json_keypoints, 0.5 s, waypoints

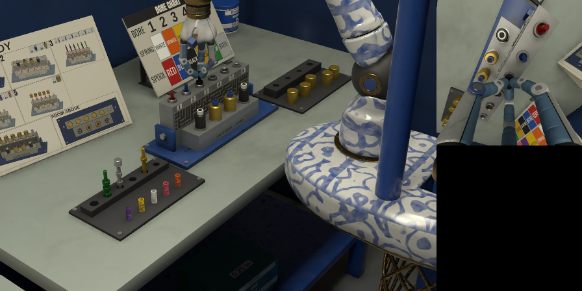R 523 38 169, 0 1 -100, 100 1 0, 4, tips 0 -9 146, 8 4 146, -9 5 146. Base. Camera -531 1280 938, 54 -67 -52, -78 -62 -1
{"arm": {"points": [523.2, 37.0, 289.4, 511.3, 38.4, 169.4, 535.0, 38.5, 169.4], "thumb": [0.0, -9.4, 145.7], "index": [8.0, 4.5, 146.1], "middle": [-9.5, 5.4, 146.1]}, "base": [0.0, 0.0, 0.000]}

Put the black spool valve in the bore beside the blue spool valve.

{"arm": {"points": [523.6, 36.7, 274.0, 511.5, 37.9, 154.0, 536.2, 38.1, 154.1], "thumb": [0.0, -10.8, 145.8], "index": [9.3, 5.2, 146.0], "middle": [-10.4, 6.2, 146.0]}, "base": [0.0, -0.2, 0.000]}
